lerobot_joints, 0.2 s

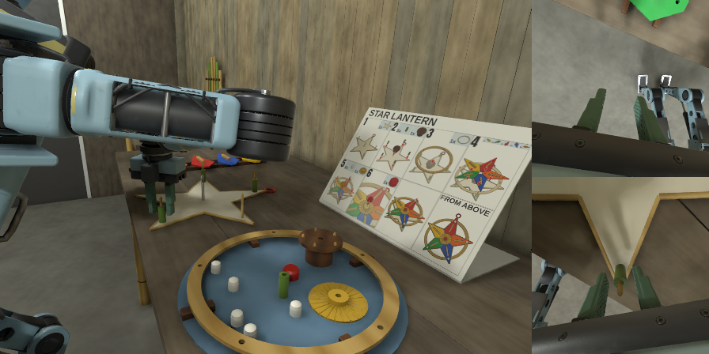R joints 111 41 -94 137 78 -88 66, 333 -140 39, 0 0 -100, 50 -86 0, 34. L joints 130 79 -89 136 -81 96 -135, 350 335 154, -1 0 -100, -21 -98 0, 40. Torso joints 363. Base. Camera -8 -780 338, 70 65 -30, 68 -73 3
{"right_j1.pos": 110.6, "right_j2.pos": 40.9, "right_j3.pos": -94.0, "right_j4.pos": 137.0, "right_j5.pos": 77.5, "right_j6.pos": -88.5, "right_j7.pos": 66.3, "right_grip.pos": 31, "left_j1.pos": 130.3, "left_j2.pos": 79.5, "left_j3.pos": -89.5, "left_j4.pos": 135.9, "left_j5.pos": -80.7, "left_j6.pos": 96.3, "left_j7.pos": -135.0, "left_grip.pos": 36, "t1.pos": 362.5, "forward.pos": 0.0, "left.pos": 0.0, "turn_left.pos": 0.0}

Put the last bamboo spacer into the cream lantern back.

{"right_j1.pos": 112.1, "right_j2.pos": 41.0, "right_j3.pos": -92.5, "right_j4.pos": 137.5, "right_j5.pos": 80.1, "right_j6.pos": -89.4, "right_j7.pos": 66.6, "right_grip.pos": 31, "left_j1.pos": 130.3, "left_j2.pos": 79.5, "left_j3.pos": -89.5, "left_j4.pos": 135.9, "left_j5.pos": -80.7, "left_j6.pos": 96.3, "left_j7.pos": -135.0, "left_grip.pos": 36, "t1.pos": 362.6, "forward.pos": -0.2, "left.pos": -0.2, "turn_left.pos": 0.0}
